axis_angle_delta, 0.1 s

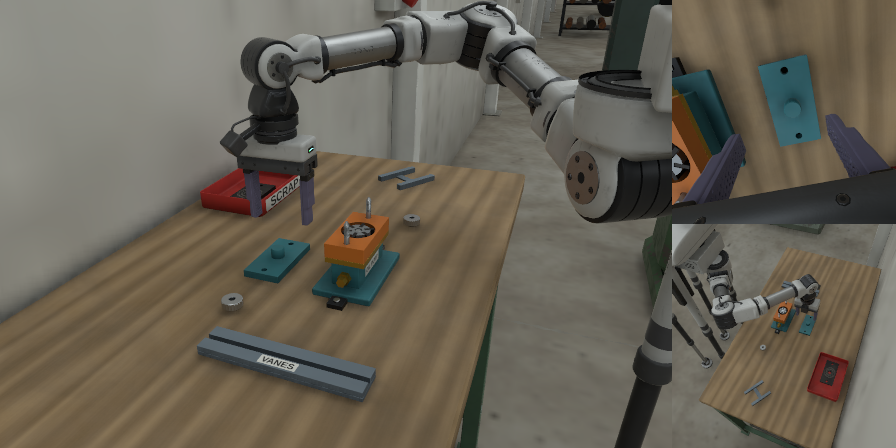R 696 -3 971, -1 0 -100, 100 0 -1, 78. Base. Camera 321 667 1316, 35 -83 -43, -92 -38 -2

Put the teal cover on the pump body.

position: 1.0 0.0 -3.2; rotation: -0.17 -0.98 0.04 0.5
base: 0.0 0.0 0.0
